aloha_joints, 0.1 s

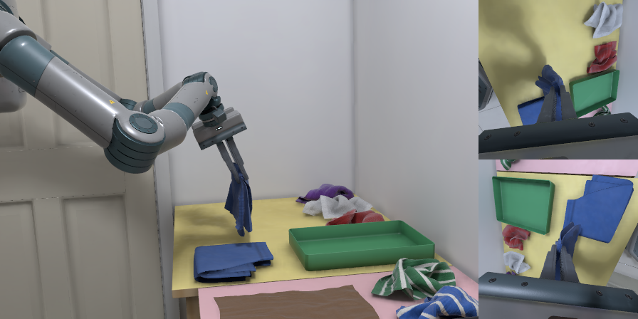R joints 46 30 -53 106 38 -92 -27, 660 -151 971, 38 6 -92, -92 15 -37, 9. L joints 49 10 -54 91 34 -92 -44, 679 -27 971, 34 -17 -93, 92 -16 36, 11. Torso joints 865. Base. Camera 270 -1525 1267, 27 95 -17, 96 -28 -5
[0.848, 0.167, -0.946, 1.587, 0.601, -1.601, -0.769, 0.08, 0.800, 0.515, -0.933, 1.846, 0.661, -1.612, -0.470, 0.07, 0.865, 0.000, 0.000, 0.000]

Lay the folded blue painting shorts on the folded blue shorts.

[0.835, 0.107, -0.988, 1.591, 0.514, -1.566, -0.718, 0.04, 0.749, 0.619, -0.913, 1.932, 0.622, -1.554, -0.472, 0.05, 0.865, 0.000, 0.000, 0.000]
